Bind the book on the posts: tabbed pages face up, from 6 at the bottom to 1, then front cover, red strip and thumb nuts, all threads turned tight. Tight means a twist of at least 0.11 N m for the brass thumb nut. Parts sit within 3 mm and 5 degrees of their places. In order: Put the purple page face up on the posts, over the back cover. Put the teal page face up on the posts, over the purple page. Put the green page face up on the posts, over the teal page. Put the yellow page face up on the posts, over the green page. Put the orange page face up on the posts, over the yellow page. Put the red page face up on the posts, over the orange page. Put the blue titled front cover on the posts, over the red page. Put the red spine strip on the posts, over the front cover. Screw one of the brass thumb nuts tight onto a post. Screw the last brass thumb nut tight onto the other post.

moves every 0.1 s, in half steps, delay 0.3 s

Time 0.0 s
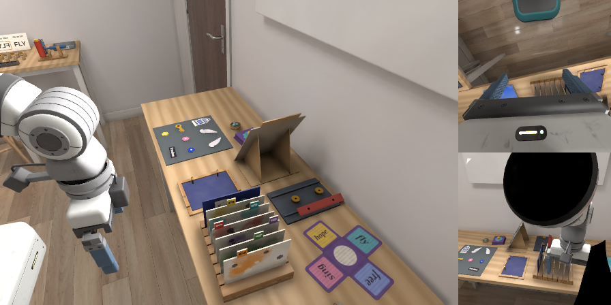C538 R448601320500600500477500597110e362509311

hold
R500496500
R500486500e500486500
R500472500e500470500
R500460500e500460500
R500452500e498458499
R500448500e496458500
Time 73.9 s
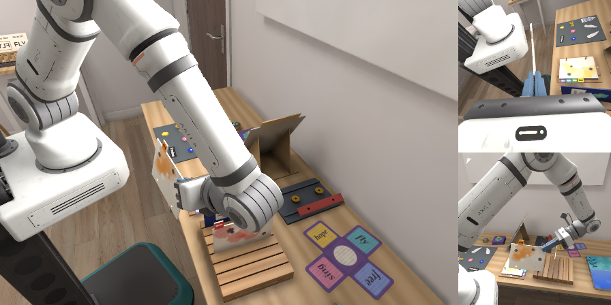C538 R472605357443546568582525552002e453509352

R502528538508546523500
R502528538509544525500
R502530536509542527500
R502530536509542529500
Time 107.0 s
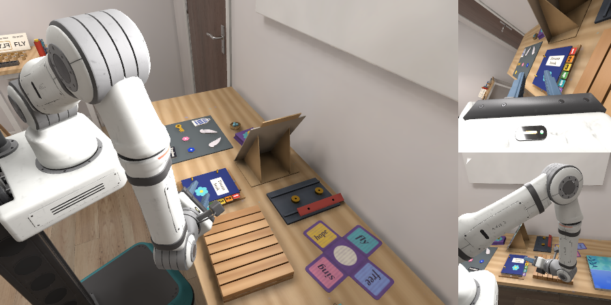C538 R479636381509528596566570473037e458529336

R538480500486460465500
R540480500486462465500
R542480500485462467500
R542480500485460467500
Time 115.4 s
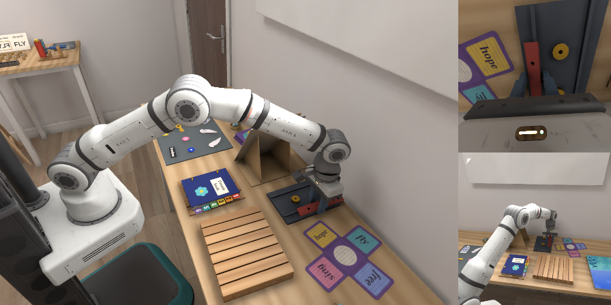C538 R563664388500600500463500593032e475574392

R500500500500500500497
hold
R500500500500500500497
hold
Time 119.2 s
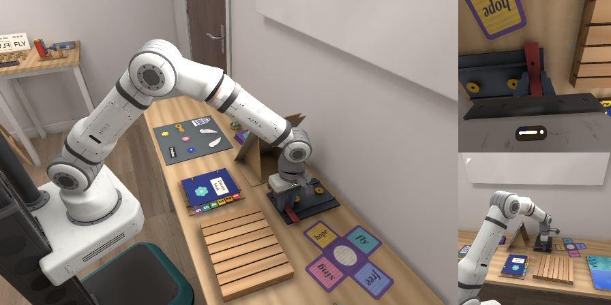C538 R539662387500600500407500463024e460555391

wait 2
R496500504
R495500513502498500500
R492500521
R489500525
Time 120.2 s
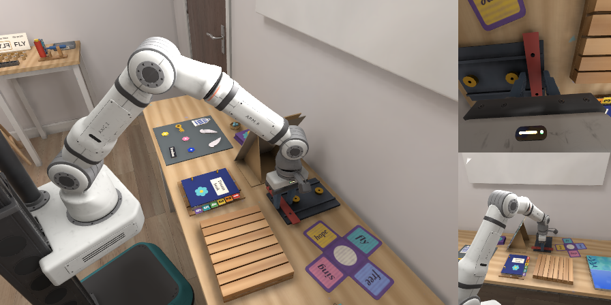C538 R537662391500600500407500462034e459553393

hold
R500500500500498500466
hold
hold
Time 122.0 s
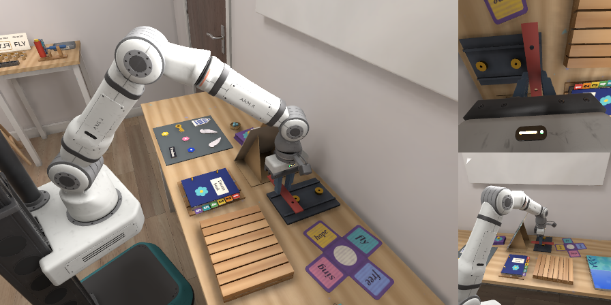C538 R537648393500600500408500461024e453549394

R430438503500518500500
R414442505500522500500
R406444506500526502500
R404446506500526502500
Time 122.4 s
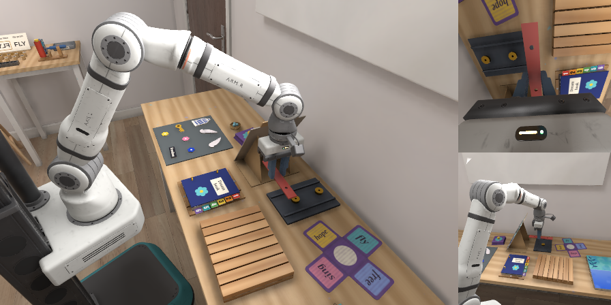C538 R529633394500600500405500468024e444542394

R408450505500526502500
R416458507500528502500
R425470510500532502500
R435484511500534502500
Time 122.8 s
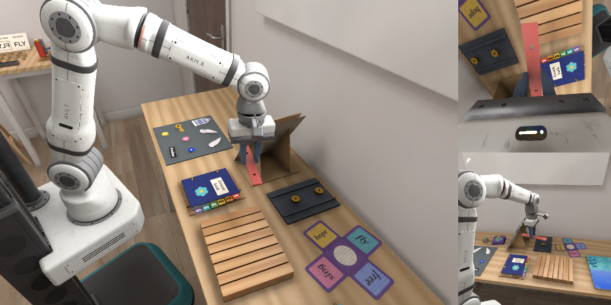C538 R509621395500600501401500487024e424532395

R445494512500536500500
R455506513500538500500
R463518514500540500500
R474532517500544502500
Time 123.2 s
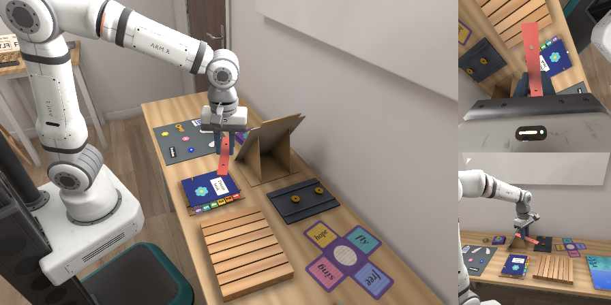C538 R493615397500600501401500511024e406527395

R482542518500546502500
R490552519500548500500
R494558521500548500500
R496560521500550500500
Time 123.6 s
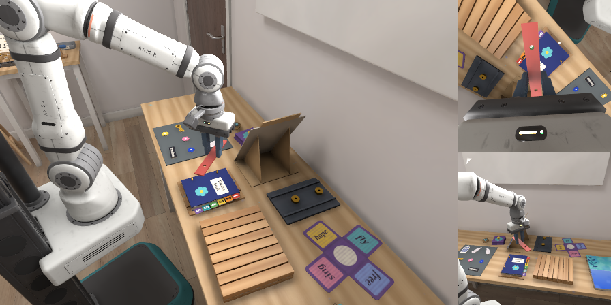C538 R486620400500600501409499542024e400526395

R498560520500550500500
R496560521500550500500
R498560520500548500500
R498562516500538500500
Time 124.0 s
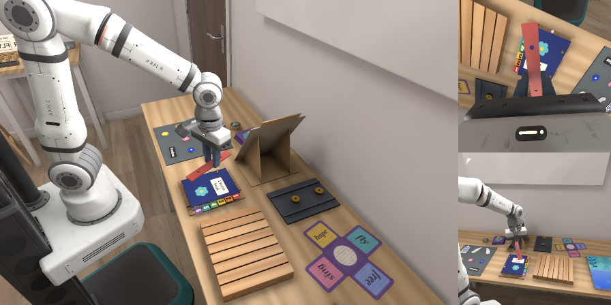C538 R485633404500600500431500572024e404527396

R497562510500528500500
R498550504
R500536502500504500500
R500518500
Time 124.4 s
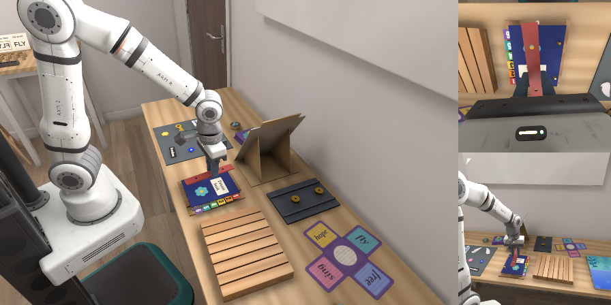C538 R484647408500600500457500590024e412528398

hold
hold
R500500500
hold
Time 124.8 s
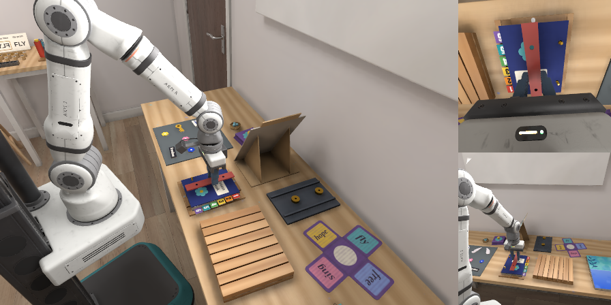C538 R484654409499600500461500592024e418530399

R498500502
R497500508
R492500519
R489500527500502498500
R486500536
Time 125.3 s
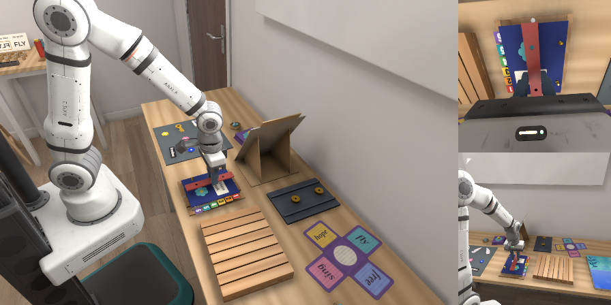C538 R484654409499600500461500592024e418530399

R482502538
R484504536
R489506529
R492510521
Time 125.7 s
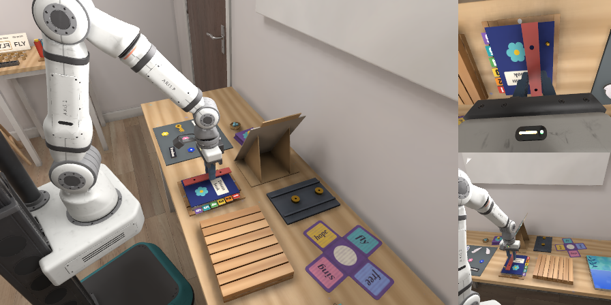C538 R481654416500600500462500592024e417530401

R497514508
R498514502
R500512500
hold
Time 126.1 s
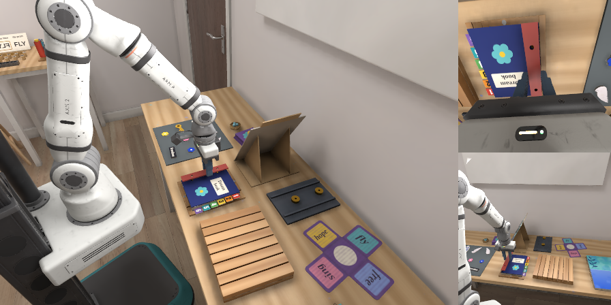C538 R479656421500600500462500592024e417530403

R500502498
hold
R500500500
hold
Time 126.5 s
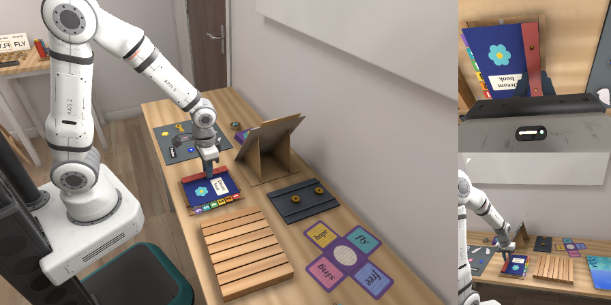C538 R479658421500600500462500592024e418530403

hold
R500502500
R500504500
R500508500
R500508500
R500506500
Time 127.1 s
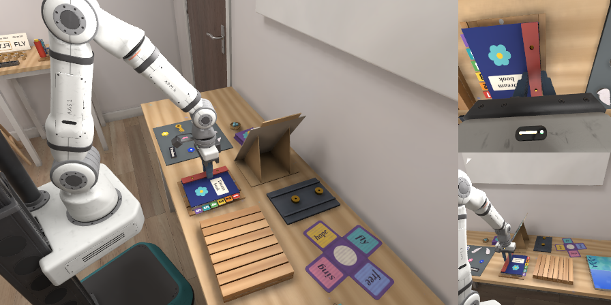C538 R479658421500600500462500592024e419531403

hold
R504502498
R504502500
R500502504
hold
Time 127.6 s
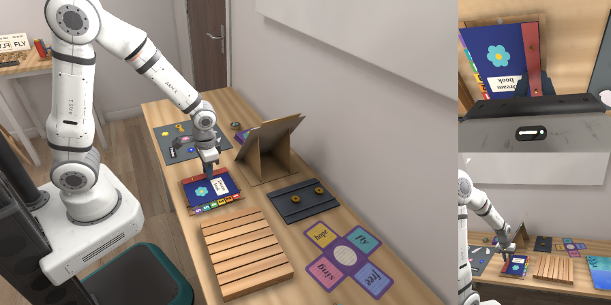C538 R479660421500600500462500592024e420531404

R500502498
hold
R498502500
R496502500
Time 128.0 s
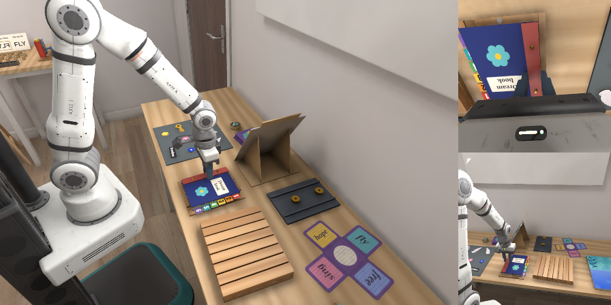C538 R479660422500600500462500592024e420531404

R498502496
hold
R496502500
R496502502
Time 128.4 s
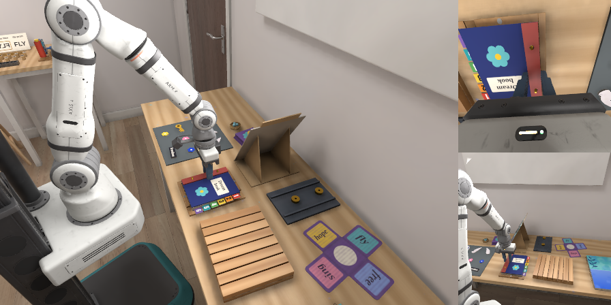C538 R479660421500600500462500592024e420531404

R500502502
R504502500
hold
hold
